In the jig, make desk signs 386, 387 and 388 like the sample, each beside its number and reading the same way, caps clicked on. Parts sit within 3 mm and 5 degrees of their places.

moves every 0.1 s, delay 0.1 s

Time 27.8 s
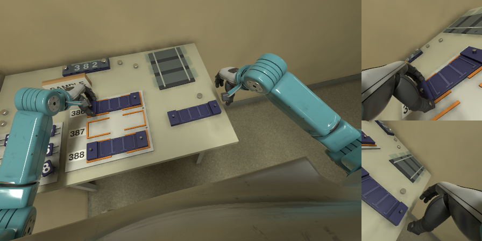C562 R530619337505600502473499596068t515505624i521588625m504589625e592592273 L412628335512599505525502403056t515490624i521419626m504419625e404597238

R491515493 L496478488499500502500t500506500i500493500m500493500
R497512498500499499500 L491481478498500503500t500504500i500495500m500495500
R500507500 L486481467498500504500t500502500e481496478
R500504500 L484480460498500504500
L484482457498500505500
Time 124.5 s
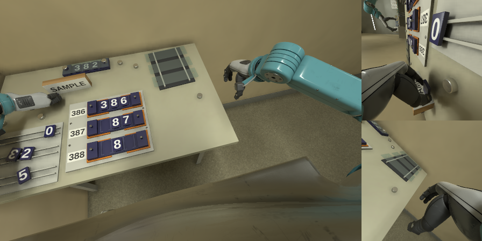C562 R540612343500600500475499597066t515506625i521587625m504587625e609570280 L371629343481574565404500472016t515476624i516432626m506456571e382576245

L509489500479473489500
L507491500479473486500
L506493500480473484500
L505496500481472482500
L503497500483472481500
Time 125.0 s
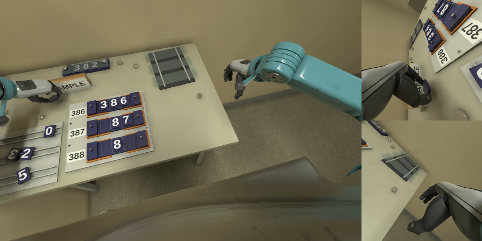C562 R540612343500600500475499597066t515506625i521587625m504587625e609570280 L375625341480596521428500431016t515476624i516432626m506456571e380570249

L502498500485473480500
L501499499488473478500
L500500499490473477500
L499502498492473477500
L499503498494473476500
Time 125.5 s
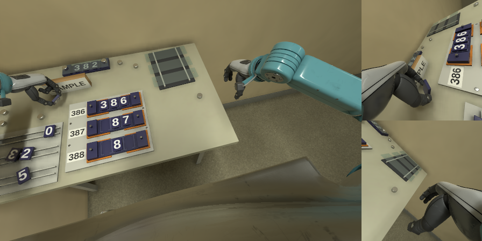C562 R540612343500600501475499597066t515506625i521587625m504587625e609570280 L377625340516599496470501405016t515476624i516432626m506456571e382569253

L498504497497473475500
L498504496500473475500
L497505495502473476500
L498506495504473476500
L499507496507473476500e502521468
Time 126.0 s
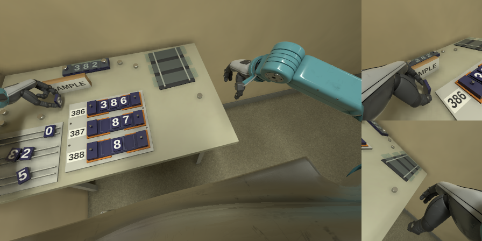C562 R540612343500600500475499597066t515506625i521587625m504587625e609570280 L377626339557581512520500402016t515476624i516432626m506456571e382577243

L500508495509474478500e505522467
L499506495509478482500
L499505497507484487500
L499505498504491494500
L499505498
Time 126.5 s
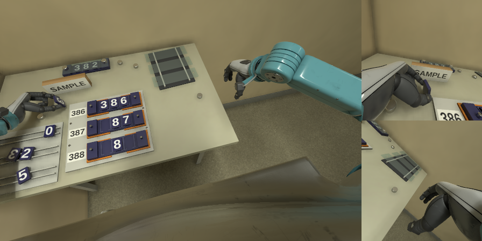C562 R540612343500600501475499597066t515506625i521587625m504587625e609570280 L377628338569556546556500417016t515476624i516432626m506456571e385586231

L497504497
L496503497
L495503497
L495503497
L495504497498500502500
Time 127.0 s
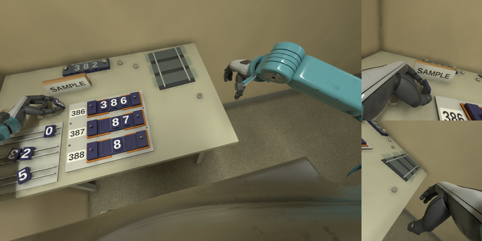C562 R540612343500600500475500597066t515506625i521587625m504587625e609570280 L375630337568556547557500418016t515476624i516432626m506456571e386586231

L495504496497500504500
L496504497495500507500
L497504498495500507500t500498500i500502500m500500499
L498503499495500507500t500498500
L499503499496500506500t500497500i500504500m500500504
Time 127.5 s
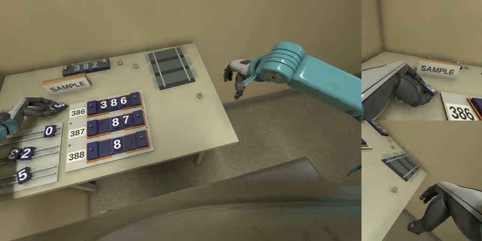C562 R540612343500600500475499597066t515506625i521587625m504587625e609570280 L373633335562565543557500418012t515473624i516434625m506456571e383584230

L500502500497500504500t500496500m500500504
L499502500498500503500t500499500i500502499
Li500501500
L500501500t499500500i499501500
Lt499499500i500502500m500500498
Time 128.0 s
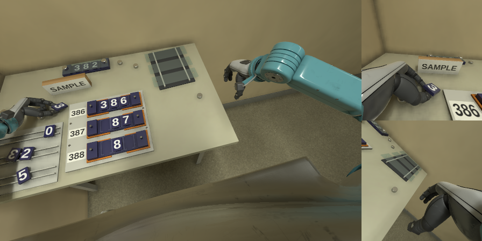C562 R540612343500600500475499597066t515506625i521587625m504587625e609570280 L372634335558571540557500418008t516470624i516438625m506456574e382583230

L500500500
Lt499498500m500500497
Li500501500
Lt499499500i499498500m500500501
Lm500500502
Lt498501500i499497500
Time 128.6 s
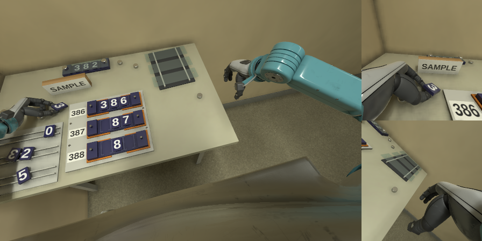C562 R540612343500600500475499597066t515506625i521587625m504587625e609570280 L372634335558571540557500418006t516469624i516439625m506456572e382582230

Lt499507500i500492500m500500502
Lt499515500i500487500
Lt499520500i500485501
Lt499518499i500490500
Lt498513499
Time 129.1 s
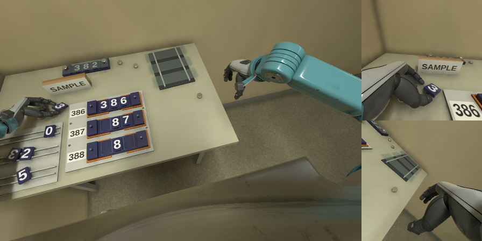C562 R540612343500600500475499597066t515506625i521587625m504587625e609570280 L372634335558571540557500418028t516484624i515424626m506456574e382582230

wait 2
Lt499500500
Lt499498500
Lt499497501
Lt499495501
Lt499494501
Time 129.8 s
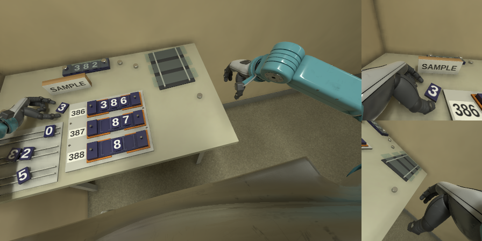C562 R540612343500600500475499597066t515506625i521587625m504587625e609570280 L372634335558571540557500418037t515491624i515422625m506456575e382582230

Lt499494500
Lt499494500
hold
Lt499496500
hold
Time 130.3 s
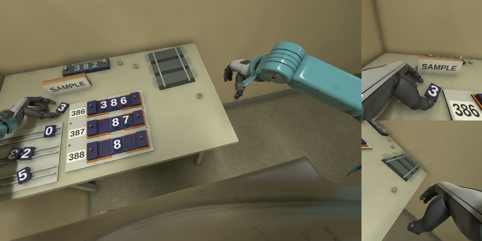C562 R540612343500600500475499597066t515506625i521587625m504587625e609570280 L372634335558571540557500418030t516484625i515422625m506456575e382582230

hold
Lt498498500
hold
Lt498500500i500499501
Lt498501499i500498500
hold
L500500500t498502500
L500498500t498502500
L500492500t498502500
L500485500t500501500
L501484501498506504500
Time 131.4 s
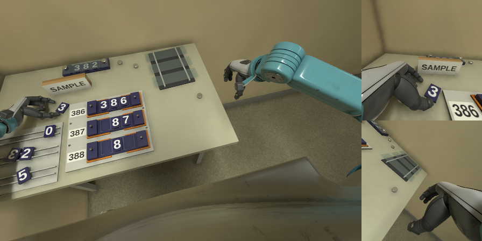C562 R540612343500600500475500597066t515506625i521587625m504587625e609570280 L372631335558571540557500418032t514486624i515420625m506456575e380581229

L504489503494513510500t502500500
L506492505492520517500t501500500
L508493505492526522500
L509493505493529524500
L510493505495529525500
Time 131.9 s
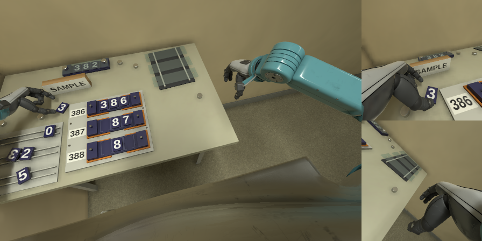C562 R540612343500600500475500597066t515506625i521587625m504587625e609570280 L375627336545588514527502404033t515486624i515420625m506456575e378574238

L511494504498529526500
L511495503500529526500
L510496502502524522500
L507498501503518516500
L504503500502510508500
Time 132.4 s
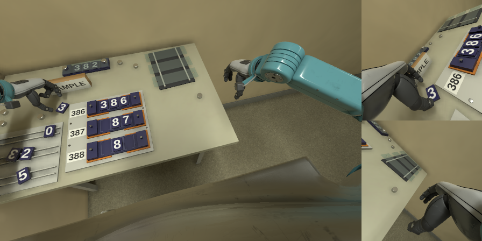C562 R540612343500600500475500597066t515506625i521587625m504587625e609570280 L379625337506600501478502403033t515486624i515420625m506456575e377571243

L501507500501504503500
L501508500
L500505500
L500502500
hold
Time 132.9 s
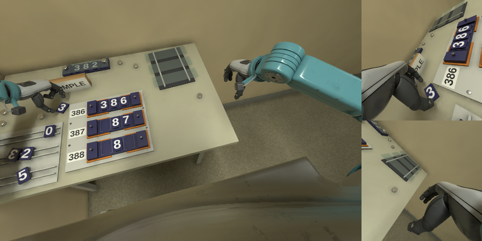C562 R540612343500600500475500597066t515506625i521587625m504587625e609570280 L379627337501600502471502404033t515486624i515420625m506456575e378572243

hold
L500505500
L500510500499500500500
L500512500
L500510500
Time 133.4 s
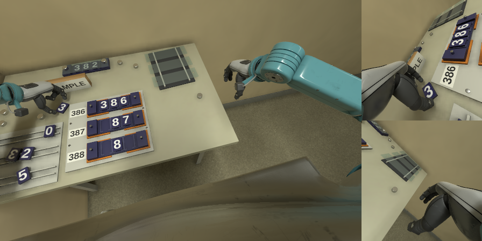C562 R540612343500600500475500597066t515506625i521587625m504587625e609570280 L379631337501600501472501404033t515486624i515420625m506456575e379573244

L500508500
L500506500
L500504500
hold
hold
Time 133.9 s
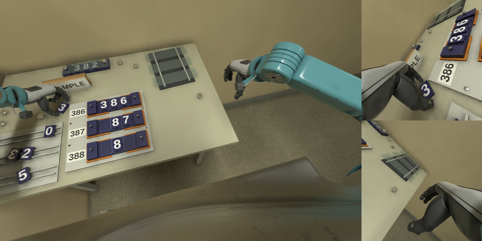C562 R540612343500600500475499597066t515506625i521587625m504587625e609570280 L379633337501600501472501404033t515486624i515420625m506456575e380574244

Lt500495500i500505500
Lt500489500i500511500
Lt500488500i500512500
Lt500489500i500511500
Lt500499500i500501500m500500499
Lm500500498
L500501500m500500497
L500500500m500500497
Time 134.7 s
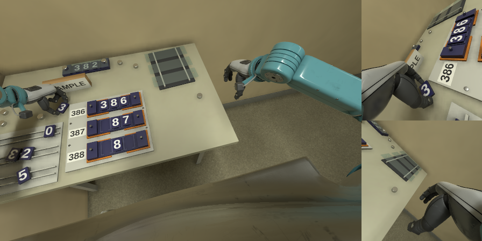C562 R540612343500600500475500597066t515506625i521587625m504587625e609570280 L379633337501600501472501404026t515482625i515426626m507456573e380574244

L500494500
L500485500t501496499i501505499
L508480497501497500500
L522483491500493500500
L536487484500489500500
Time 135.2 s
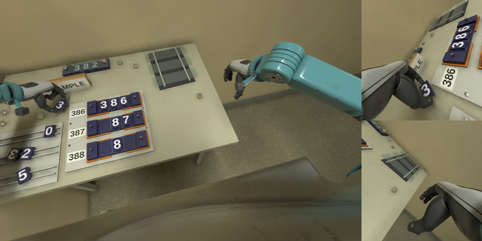C562 R540612343500600500475499597066t515506625i521587625m504587625e609570280 L383627335500600501476501403025t515482624i515427625m507456571e377572240

L547487479500485500500
L554488476500483500500
L556491476500482499500
L556494477500482499500
L556497477500482499500e520523503
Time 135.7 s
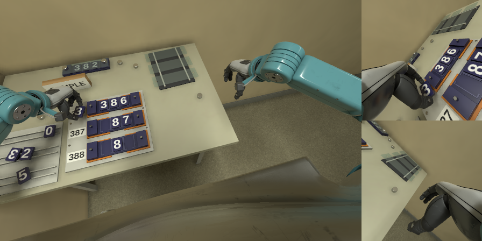C562 R540612343500600500475500597066t515506625i521587625m504587625e609570280 L410621323500600502506502400025t515482624i516427625m507456571e379579232

L549501479500484500500e522523506
L537505484500488500500e521520506
L523508491499492500500e516514503
L510510496
L502509499
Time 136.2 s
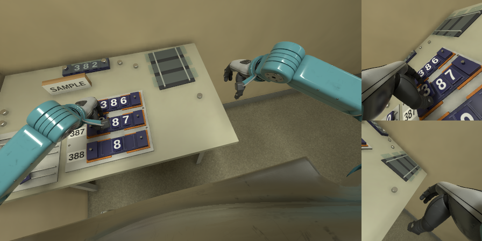C562 R540612343500600501475499597066t515506625i521587625m504587625e609570280 L427624316500600501525502403025t515482624i516427625m507456571e388588234

L499506500
L500503501
hold
hold
hold
L499504500495501505500
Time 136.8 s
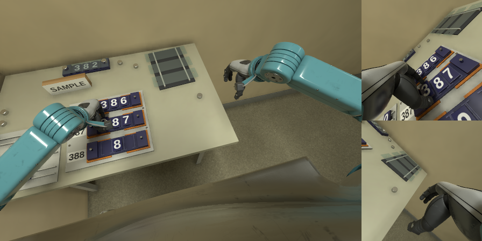C562 R540612343500600500475500597066t515506625i521587625m504587625e609570280 L427626316499600501525501403025t515482624i516427625m507456571e389588234

L499508500491502509500
L500507501492501507500
L500505500
L500502501
L502501502
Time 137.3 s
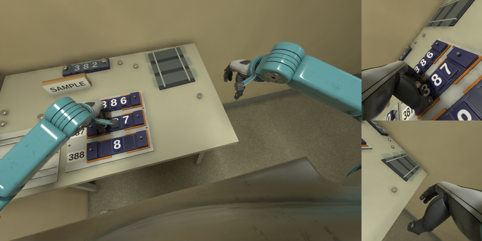C562 R540612343500600500475500597066t515506625i521587625m504587625e609570280 L426629315491599492524494403025t515482624i516427625m507456571e391588239

L503500504
L503501504501500499500
L500502501506499495500
L498503498510499492500
L497502497507500494500
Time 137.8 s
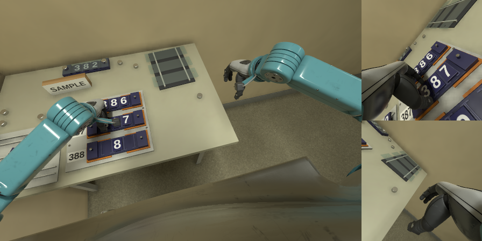C562 R540612343500600500475499597066t515506625i521587625m504587625e609570280 L427629317495600497524498403024t515482624i516428625m507456571e390589235

L498503498503502497500
L499503499501502499500
L499502499500501500500
hold
hold
